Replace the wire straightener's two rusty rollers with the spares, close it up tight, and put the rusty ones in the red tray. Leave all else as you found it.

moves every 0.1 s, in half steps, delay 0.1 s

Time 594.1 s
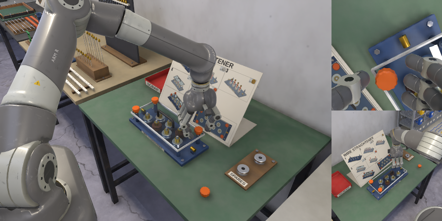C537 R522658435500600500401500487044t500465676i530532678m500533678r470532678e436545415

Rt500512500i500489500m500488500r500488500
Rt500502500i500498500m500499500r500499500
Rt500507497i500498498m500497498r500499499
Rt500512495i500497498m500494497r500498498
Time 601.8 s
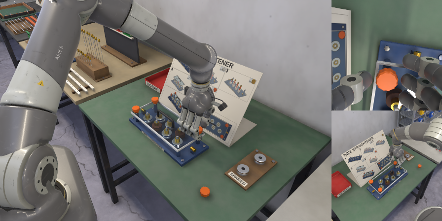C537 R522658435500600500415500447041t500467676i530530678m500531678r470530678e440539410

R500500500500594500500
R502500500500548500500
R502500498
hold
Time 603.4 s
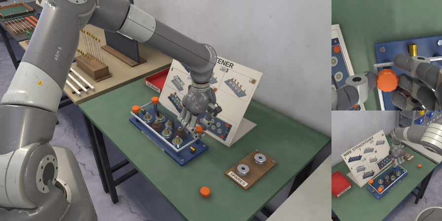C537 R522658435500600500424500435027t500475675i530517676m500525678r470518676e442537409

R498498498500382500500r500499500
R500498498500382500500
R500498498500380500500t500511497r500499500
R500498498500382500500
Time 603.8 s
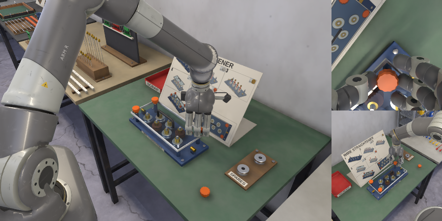C537 R522658435500600500504500400027t500475675i530517676m500525678r470517676e450531401

R500498498500382500500i500499500m500490497
R500498500502382500500
R502498498502382500500
R502498498500382500500
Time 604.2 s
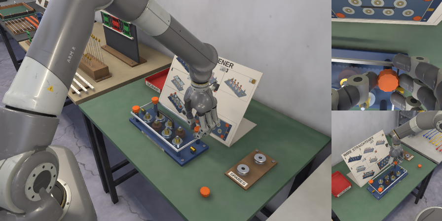C537 R522658435500600500581500442027t500476675i530516676m500526679r470517676e458526393

R502498500500384500500
R502500500500384502500e531492473
R502500502500384502500
R502498502500382500500
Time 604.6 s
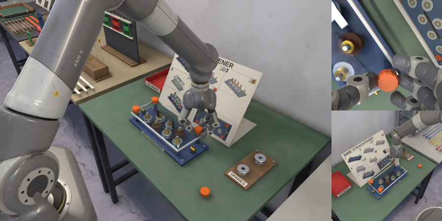C537 R522658435500600500596500527027t500476675i530516676m500526678r470517676e464524387

R500498502502382500500
R500500502502384502500
R500500504500386502500
R500500504500388500500
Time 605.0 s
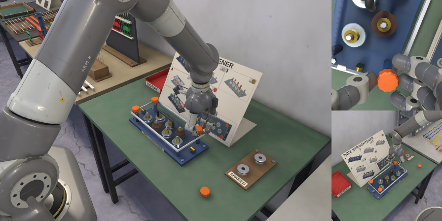C537 R522658434500600500539500592027t500475676i530516676m500526678r470517676e472523380

R498500504500390500500
R498500504500390500500
R498500504500388500500
R496500502500388500500
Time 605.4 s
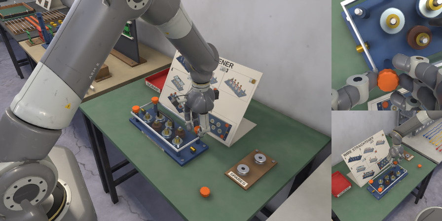C537 R522658434501600500457500590027t500475676i530516676m500526678r470517676e478524375

R496500502500388502500
R496500502500388502500
R496500502500390500500
R494500503500390500500e520508484
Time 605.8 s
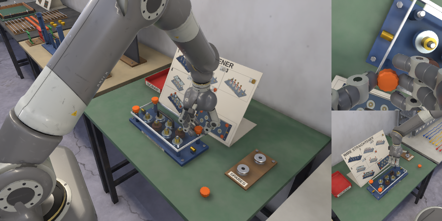C537 R523658435500600501404500527027t500475676i530516676m500526678r470517676e484525369

R494500501498390500500
R496500500500394500500
R496500500500426500500
R496500498500470500500
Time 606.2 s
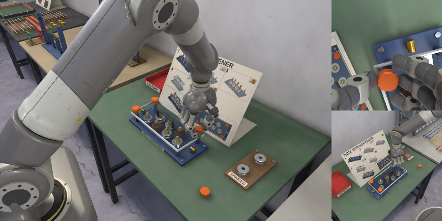C537 R522658435500600500411501455027t500475676i530516676m500526678r470517676e488527365

hold
hold
R496500498500508502500t500507498m500493498r500499500
R496500498500518502500t500502500m500498500r500499500
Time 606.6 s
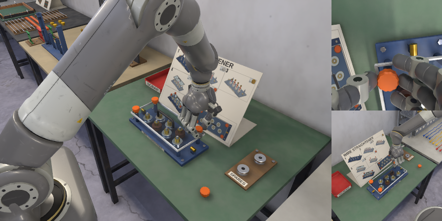C537 R522658435500600501411500454027t500475676i530516676m500526678r470517676e488527365

R496500498498542500500t500499500i500501500m500501500r500501500
R496500498498568500500t500498500i500503500m500503500r500503500
R496500500500590500500t500497499i500504500m500504499r500505500
R498502498500604500500t500496499i500508500m500506499r500508500
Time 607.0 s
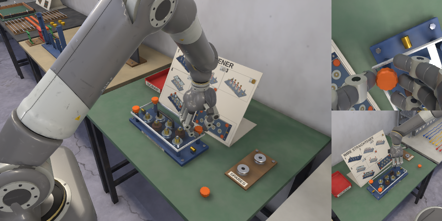C537 R522658435500600500400500499033t500472676i530518676m500528678r470519676e485526368

R500500498500610500500t500494499i500510501m500503500r500510501
R500500500500612500500t500494499i500509501r500509501
R500500500500612500500t500497500i500506501r500506501
R500500500500610500500i500504501r500503501
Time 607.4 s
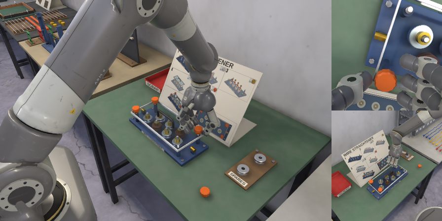C537 R522658435500600500433500575041t500466675i530528677m500531678r470529677e480524373

R500498500500610500500t500501501
R500498500500612500500
R500500498500612500500
R500500498500610500500
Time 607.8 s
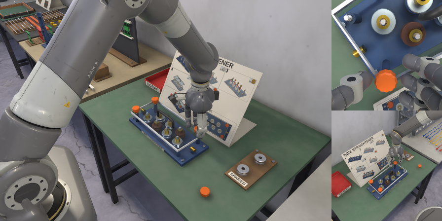C537 R522658435500600500513500599041t500467676i530530678m500531678r470530678e474523378

R500500500500612500500
R500500500500614500500e467502532
R500500500500614500500
R500500500500616500500
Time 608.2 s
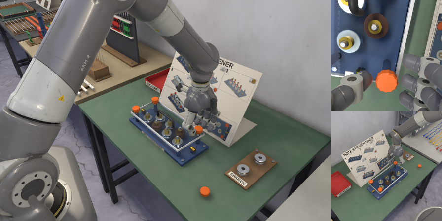C537 R522658435500600500584500554040t500467676i530530678m500531678r470530678e467524385

R500500500500616500500
R500500500500616500500
R500500500500616500500
R500500500500616500500
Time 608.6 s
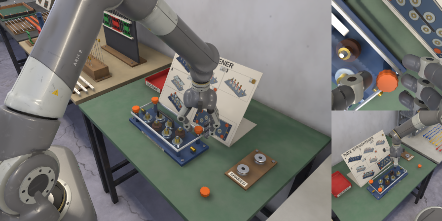C537 R522658435499600500595501468040t500467676i530530678m500531678r470530678e460525391

R500500500500618498500
R500500500500616498500
R498500500500616500500
R500500498500616500500
